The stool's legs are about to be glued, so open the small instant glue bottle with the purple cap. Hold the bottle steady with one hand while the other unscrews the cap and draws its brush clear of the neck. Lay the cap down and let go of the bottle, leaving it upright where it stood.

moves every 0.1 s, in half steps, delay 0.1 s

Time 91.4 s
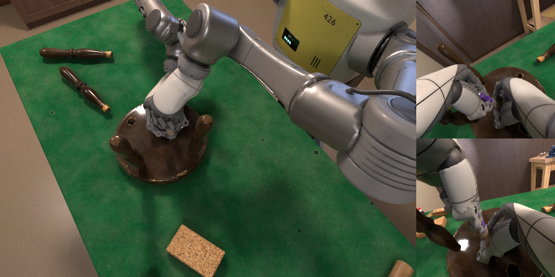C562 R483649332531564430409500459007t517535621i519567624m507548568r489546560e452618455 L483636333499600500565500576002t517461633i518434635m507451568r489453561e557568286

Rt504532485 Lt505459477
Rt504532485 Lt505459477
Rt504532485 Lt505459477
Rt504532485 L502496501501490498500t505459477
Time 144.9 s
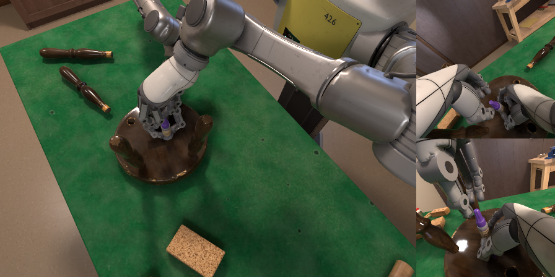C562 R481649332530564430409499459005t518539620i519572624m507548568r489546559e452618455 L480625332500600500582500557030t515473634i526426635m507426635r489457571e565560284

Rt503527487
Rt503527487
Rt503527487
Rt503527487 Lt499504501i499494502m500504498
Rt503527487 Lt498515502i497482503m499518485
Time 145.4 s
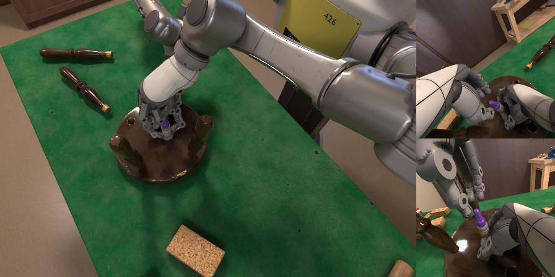C562 R481649332530564430409499459005t518539620i519572624m507548568r489546559e452618455 L480624332500600500583500556030t515473634i526426635m507426635r489457571e566560284

Rt503527487 Lt496527501i495471501m499525466
Rt503527487 Lt495531498i495470497m500519455
Rt503527487 Lt497523497i494480496m501508464
Rt503527487 Li495491497m501502484
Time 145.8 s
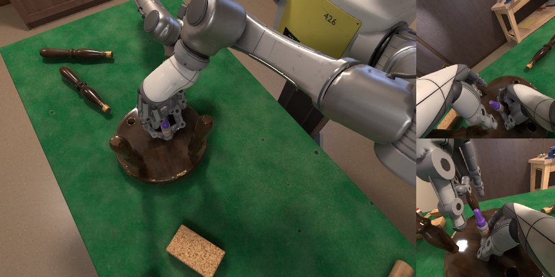C562 R481649332530564430409499459005t518539620i519572624m507548568r489546559e452618455 L480624332500600500583500556064t510503635i521393636m506453592r489457571e566560284

Rt503527487 Lm501501494
Rt503527487 Lm500500497
Rt503527487 Lt500497501i499504501
Rt503527487 Lt501494501i500508501
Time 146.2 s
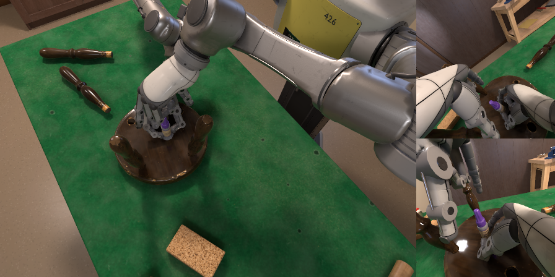C562 R481649332530564430409499459005t518539620i519572624m507548568r489546559e452618455 L480624332500600500583500556073t509510633i516388634m507453581r489457571e566560284

Rt503527487 Lt501491501i500511501
Rt503527487 Lt502490500i500511500
Rt503527487 Lt502491500i500510500
Rt503527487 Lt502491500i500510500
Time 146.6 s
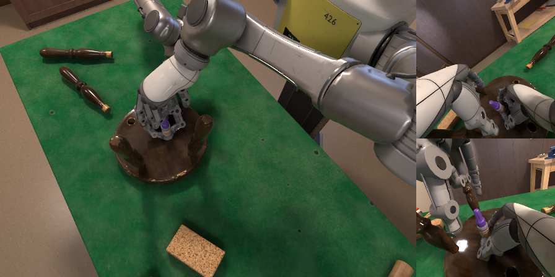C562 R481649332530564430409499459005t518539620i519572624m507548568r489546559e452618455 L480624332500600500583500556055t510499634i516402635m506453580r489457571e566560284

Rt503527487 Lt502491500i500510500
Rt503527487 Lt502490500i500511500
Rt503527487 Lt502490500i500511500
Rt503527487 Lt502491500i500511500
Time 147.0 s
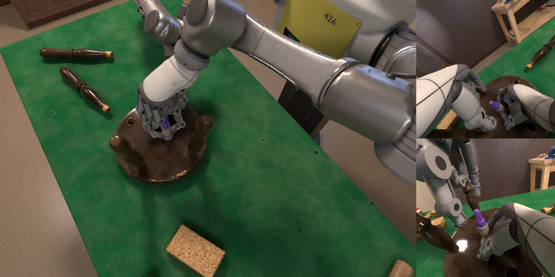C562 R481649332530564430409499459005t518539620i519572624m507548568r489546559e452618455 L480624332500600500583500556037t512487634i516415635m506453580r489457571e566560284

Rt503527487 Lt501492500i500511500
Rt503527487 Lt501493500i500505500
Rt503527487 Lt501492500i500505500
Rt503527487 Li500502500
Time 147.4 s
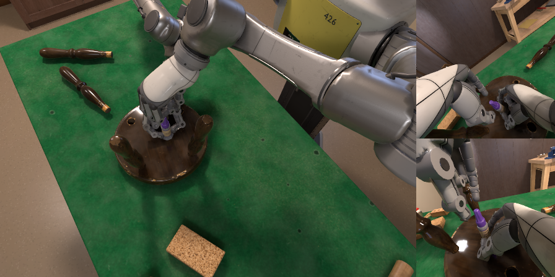C562 R481649332530564430409499459005t518539620i519572624m507548568r489546559e452618455 L480624332500600500583500556021t514477634i517426636m506453580r489457571e566560284

Rt503527487 Lt501488497i502516496m500500498r500500499
Rt503527487 Lt500499500i500502500m500499500r500499500
Rt503527487 Lt500499501m500500501r500500501
Rt503527487 Lt500493499i500505499m501500500r500500499
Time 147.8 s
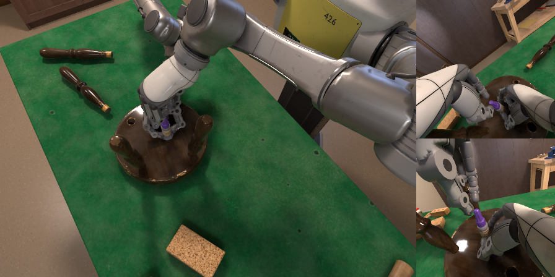C562 R481649332530564430409499459005t518539620i519572624m507548568r489546559e452618455 L480624332500600500583500556010t515469633i517433635m507453579r489456571e566560284

Rt503527487 Lt500499500i499498500m501500500r500501500
Rt503527487 Lm500499500
Rt503527487 Lm499500501r500500501
Rt503527487
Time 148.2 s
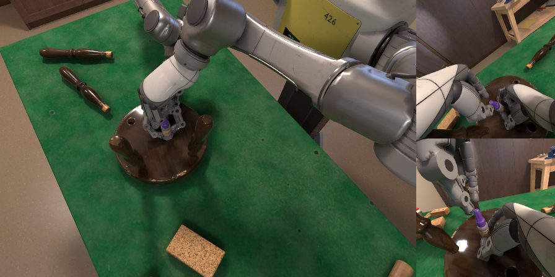C562 R481649332530564430409499459005t518539620i519572624m507548568r489546559e452618455 L480624332500600500583500556009t516468634i517432635m507453580r489457571e566560284

Rt503527487
Rt503527487
Rt503527487
Rt503527487
Rt503527487 L499510497e496502503
Rt503527487 L498522495
Rt503527487 L498530495
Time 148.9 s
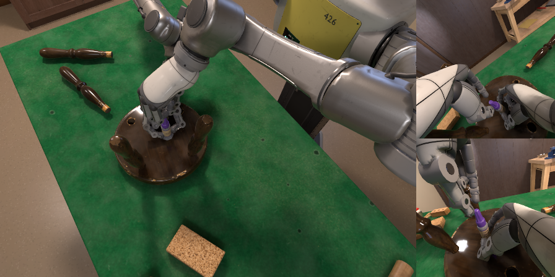C562 R481649332530564430409499459005t518539620i519572624m507548568r489546559e452618455 L480627332500600500583500556012t515469634i516430635m506453581r489457572e565560284

Rt503527487 L499530497
Rt503527487 L501528498
Rt503527487 L501522498
Rt503527487 L501514498
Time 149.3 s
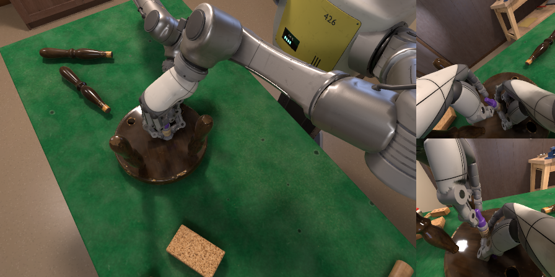C562 R481649332530564430409499460005t518539620i519572624m507548568r489546559e452618455 L480632331500600500583500556012t515469634i516430635m506453581r489457572e564564283

Rt503527487
Rt503527487
Rt503527487
Rt503527487
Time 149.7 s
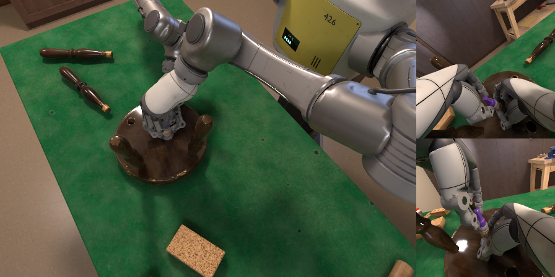C562 R481649332530564430409499459005t518539620i519572624m507548568r489546559e452618455 L480633331500600500583500556012t515469634i516430635m506453581r489457572e564564283

Rt503527487 Lt500496500i500503500
Rt503527487 Li500504500
Rt503527487 Lt500496500
Rt503527487 Lt500496500i500504500
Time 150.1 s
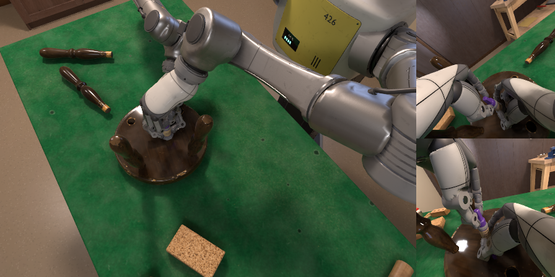C562 R481649332530564430409499459005t518539620i519572624m507548568r489546559e452618455 L480633331500600500583500556006t516466634i517433635m506453581r489457572e564564283

Rt503527487 Li500504500
Rt503527487 Lt500497500i500504500
Rt503527487 Lt500499500i500505500
Rt503527487 Lt500497499i501504499m500500499r500500499
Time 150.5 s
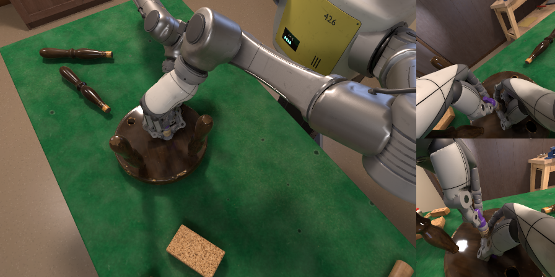C562 R481649332530564430409499459005t518539620i519572624m507548568r489546559e452618455 L480633331500600500583500556003t516464634i517436636m506453581r489457572e564564283

Rt503527487 Lt500492497i501508497m500500497r500500497
Rt503527487 Lt501487496i502511495m500500496
Rt503527487 Lt501488496r500500497
Rt503527487 Lt501487496i502512496m500500497r500500497
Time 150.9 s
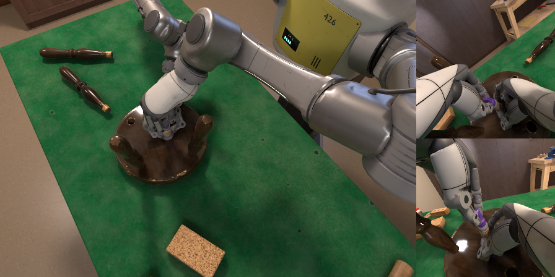C562 R481649332530564430409499459005t518539620i519572624m507548568r489546559e452618455 L480633331500600500583500556001t517462634i517438635m507453577r489457568e564564283

Rt503527487 Lt501488496m500500497r500500497
Rt503527487 Lt501488496m500500497r500500497
Rt503527487 Lt501487496i502513495m500500497r500499497
Rt503527487 Lt501487496m500500497r500499497
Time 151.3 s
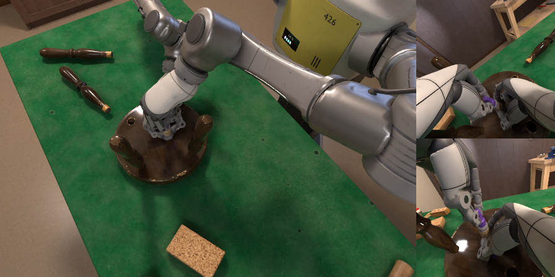C562 R481649332530564430409499459005t518539620i519572624m507548568r489546559e452618455 L480633331500600500583500556001t517462634i517438635m507452574r489456564e564564283

Rt503527487 Lt501486496i502514495m500500497r500499497
Rt503527487 Lt503473489i505526488m500500497r500499498
Rt503527487 Lt505459478i508539476r500498499
Rt503527487 Lt506457475i509542473m500499498
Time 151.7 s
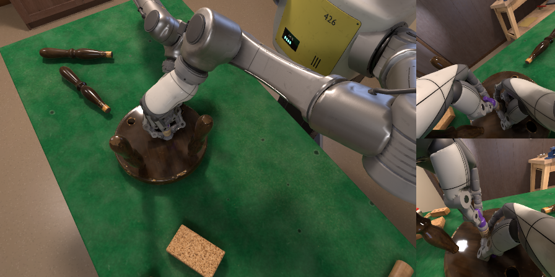C562 R481649332530564430409499459005t518539620i519572624m507548568r489546559e452618455 L480633331500600500583500556000t517461634i517438635m507452570r489455562e564564283

Rt503527487 Lt506457475i509542473m500499498r500499499
Rt503527487 Lt506457476
Rt503527487 Lt506458476
Rt503527487 Lt506458476
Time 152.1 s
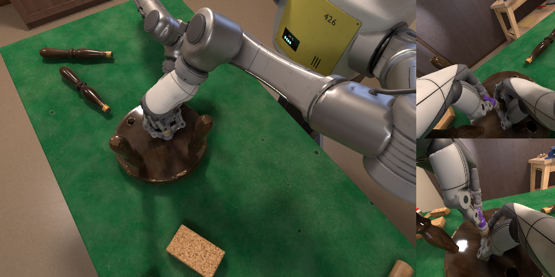C562 R481649332530564430409499459005t518539620i519572624m507548568r489546559e452618455 L480633331500600500583500556000t517460633i518438635m507451568r489454561e564564283

Rt503527487 Lt506458476
Rt503527487 Lt506458476m500500499
Rt503527487 L499506502t506458476
Rt503527487 L498514504t506458476
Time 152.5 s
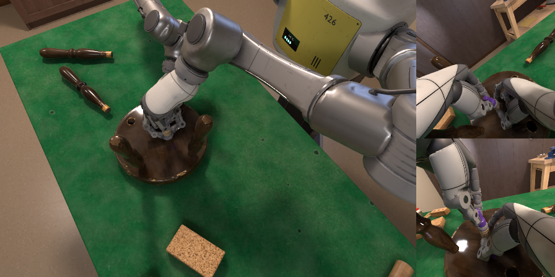C562 R481649332530564430409499460005t518539620i519572624m507548568r489546559e452618455 L480633331500600500583500556000t517460633i518438635m507451568r489454561e564564283

Rt503527487 L499516502t506458476
Rt503527487 Lt506458476
Rt503527487 Lt506458476
Rt503527487 Lt506458476
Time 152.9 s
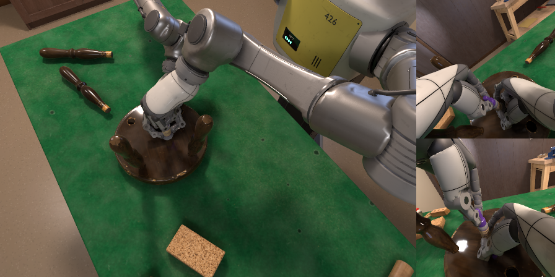C562 R481649332530564430409499459005t518539620i519572624m507548568r489546560e452618455 L480633331499600500583501556000t517460633i517438635m507451568r489454560e564565283

Rt503527487 Lt506458476
Rt503527487 L499522502t506458476
Rt503527487 L499530502t506458476
Rt503527487 L499532502t506457475
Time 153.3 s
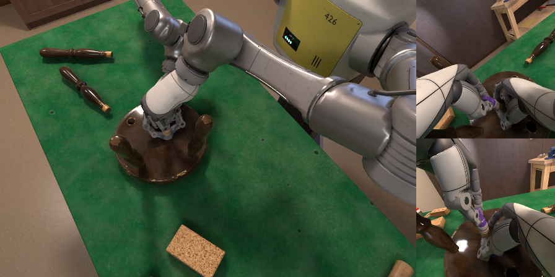C562 R481649332530565430409499459005t518539620i519572624m507548568r489546560e452618456 L480633331499600500583501556000t517460633i517438635m507451568r489454560e563565283

Rt503527487 Lt506458475
Rt503527488 Lt506458475
Rt503527488 Lt506458476
Rt503527487 Lt506458476
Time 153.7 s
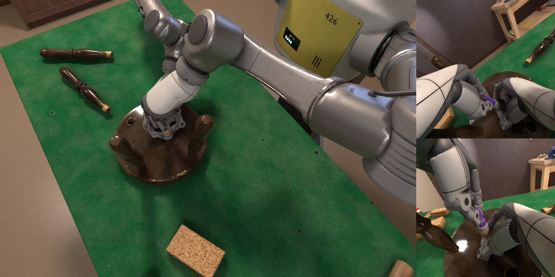C562 R481649332530565430409499459005t518539620i519572624m507548568r489546560e452618456 L480634332499600500583501556000t517460633i517438635m507451567r489454560e563566283

Rt503527487 L498530499t506458476
Rt503527487 Lt506458476
Rt503527488 L501530498t506458476
Rt503527488 Lt506458476
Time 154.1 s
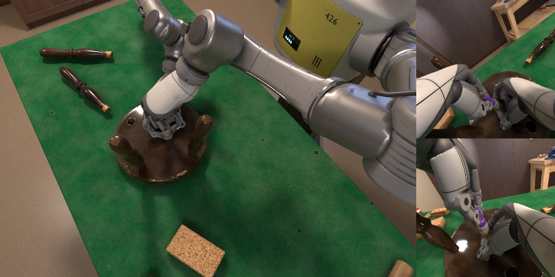C562 R481649332530565430409499459005t518539620i519572624m507548568r489546560e452618456 L480634331499600500583501556000t517460633i517438635m507451567r489454560e564566282

Rt503527487 Lt506458476
Rt503527487 L498530499t506458476
Rt503527487 Lt506458476
Rt503527487 L500530500500490496500t506458476
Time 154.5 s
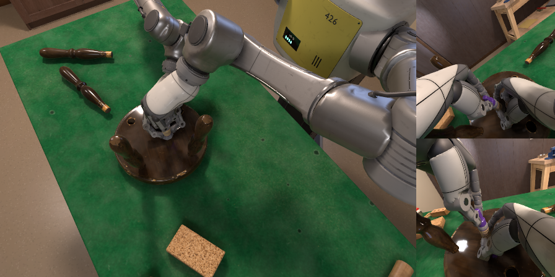C562 R481649332530565430409499459005t518539620i519572624m507548568r489546560e452618456 L480634331499600500583501556000t517460633i518438635m507451567r489454560e563566282

Rt503527487 L500530500502478496500t506458476
Rt503527487 L500530500501478498500t506458476
Rt503527488 Lt506458476
Rt503527488 L499530497500496496500t506458476
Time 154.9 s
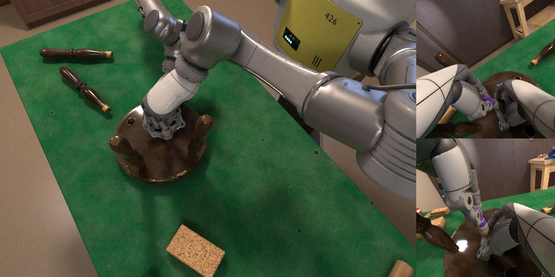C562 R481649332530565430409499459005t518539620i519572624m507548568r489546560e452618455 L480634332498600500576502565000t517460633i518438635m507451567r489454560e561565284

Rt503527487 L499530497t506458476
Rt503527487 Lt506458476
Rt503527487 Lt506458475
Rt503527487 L501530498499488497500t506458475e484504510
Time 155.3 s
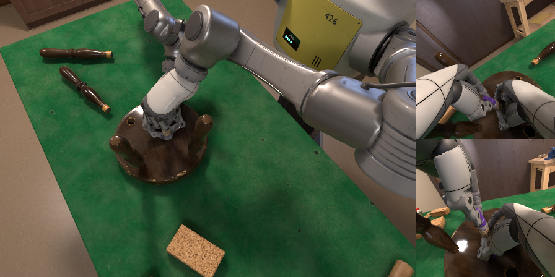C562 R481649332530565430409499459005t518539620i519572624m507548568r489546560e452618456 L480634331499600500576501565000t517460633i518438635m507451567r489454560e561565284

Rt503527487 L501530498501476498500t506458476e475500519
Rt503527488 L500530500502476496500t506458476e474504516
Rt503527488 Lt506458476
Rt503527487 Lt506457476
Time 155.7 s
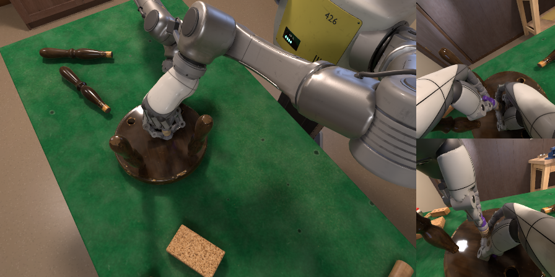C562 R481649332530565430409499459005t518539620i519572624m507548568r489546560e452618455 L480634332498600500567501574000t517460633i518438635m507451567r489454560e559563287

Rt503527487 Lt506457476
Rt503527487 Lt506458476
Rt503527488 L501530498500488496500t506458475
Rt503527488 L502530496500476496500t506457475
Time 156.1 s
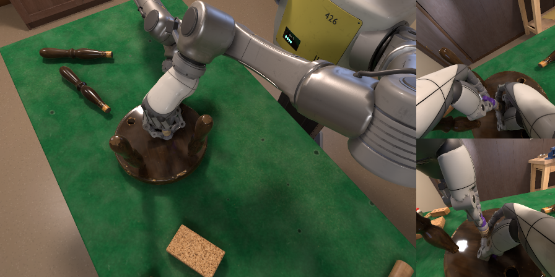C562 R481649332530565430409499459005t518539620i519572624m507548568r489546560e452618456 L480634332499600500565501576000t517460633i518438635m507451567r489454560e558563288

Rt503527488 L501530498501478498500t506458476
Rt503527487 L501530498501488498500t506458476
Rt503527487 Lt506458476
Rt503527487 Lt506458476
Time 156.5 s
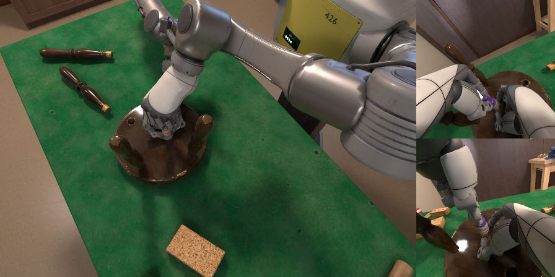C562 R481649332530565430409499459005t518539620i519573624m507548568r489546560e452618456 L480634331498600500558501581000t517460633i518439634m507451567r489454560e557562289

Rt503527487 L501530498500498496500t506458476
Rt503527488 L501532498500488496500t506458476
Rt503527488 L501534498502476496500t506458476
Rt503527488 L501536498502476496500t506458476
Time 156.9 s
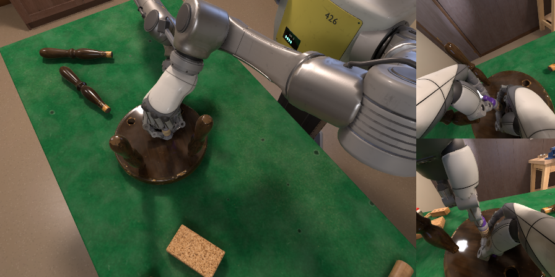C562 R481649332530564430409499459005t518539620i519573624m507548568r489546560e452618456 L480634331498600500552501585000t517460633i518439634m507451567r489454560e555562291

Rt503527487 Lt506457476
Rt503527488 Lt506457476
Rt503527488 Lt506457476
Rt503527488 Lt506457476
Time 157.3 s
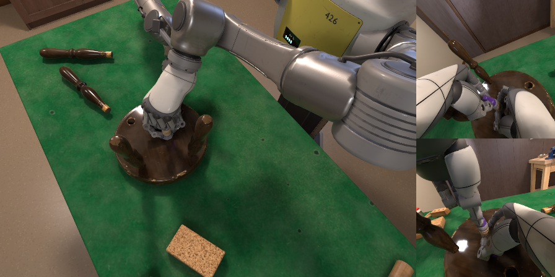C562 R481649332530564430409499459005t518540620i519573624m507548568r489546560e452618456 L480634331498600500548501588000t517460633i519439634m507451567r489454560e554562292

Rt503527488 L499534497500508496500t506457476
Rt503527488 L499534497500520496500t506457476
Rt503527488 L501536498502530496500t506457476
Rt503527487 L501536498502532496500t506457476
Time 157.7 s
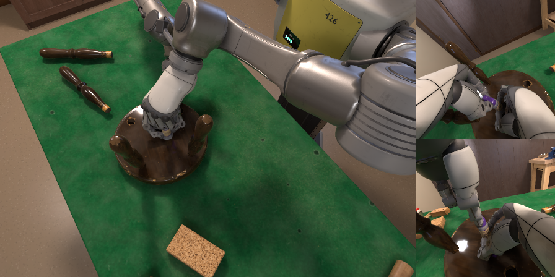C562 R481649332531564430409499459005t518540620i519573624m507548568r489546560e452618456 L480634331499600500559501581000t517460633i518439634m507451567r489454560e556563289

Rt503527487 L501534498501524498500t506458476
Rt503527487 Lt506458476
Rt503527487 Lt506458476
Rt503527487 Lt506458476
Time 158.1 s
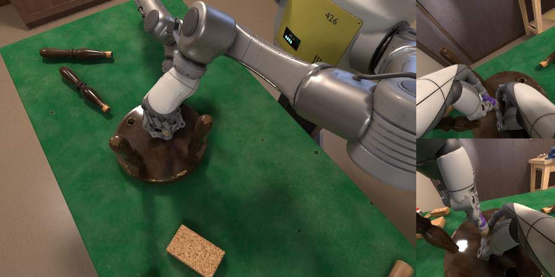C562 R481649332530564430409499459005t518540620i519573624m507548568r489546560e452618456 L480634331498600500567502574000t517460633i518438634m507451567r489454560e559564287

Rt503527487 Lt506458476
Rt503527487 L501534498500510496500t506458476e498512495
Rt503527487 L501534498500522496500t506458476e507516486
Rt503527487 L501536498500532496500t506458476e513522478
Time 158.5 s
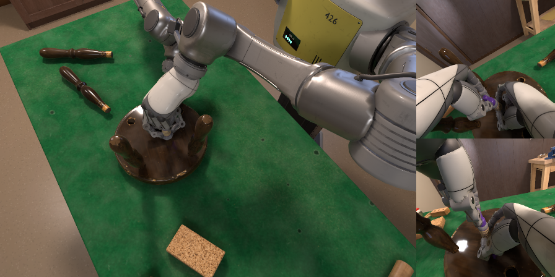C562 R481649332530564430409499459005t518540620i519573624m507548568r489546560e452618455 L480634331498600499572502569000t517460633i518438634m507451567r489454560e560564286

Rt503527487 L502536496502534496500t506458476e517526475
Rt503527487 L502534496502524496500t506458476
Rt503527487 Lt506458476
Rt503527487 Lt506458476
